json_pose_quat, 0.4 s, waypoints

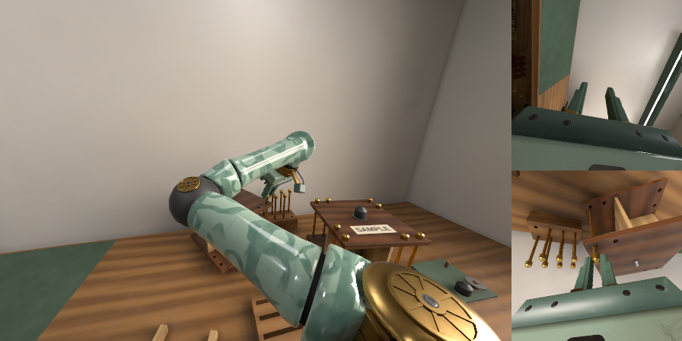R 427 -564 990, 49 -16 -85, 31 95 0, 14. L 532 475 1007, 77 -63 0, 0 0 100, 34. Base. Head -60 18. Camera 194 -81 1245, 48 -83 -30, -87 -50 0
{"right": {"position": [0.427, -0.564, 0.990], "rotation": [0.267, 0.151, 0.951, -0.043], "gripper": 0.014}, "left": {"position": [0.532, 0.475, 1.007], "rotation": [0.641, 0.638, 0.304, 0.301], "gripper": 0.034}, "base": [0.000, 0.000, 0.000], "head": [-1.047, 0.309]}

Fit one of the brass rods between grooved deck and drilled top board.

{"right": {"position": [0.427, -0.564, 0.973], "rotation": [0.266, 0.156, 0.950, -0.042], "gripper": 0.000}, "left": {"position": [0.532, 0.476, 1.007], "rotation": [0.643, 0.636, 0.301, 0.304], "gripper": 0.035}, "head": [-1.045, 0.309]}
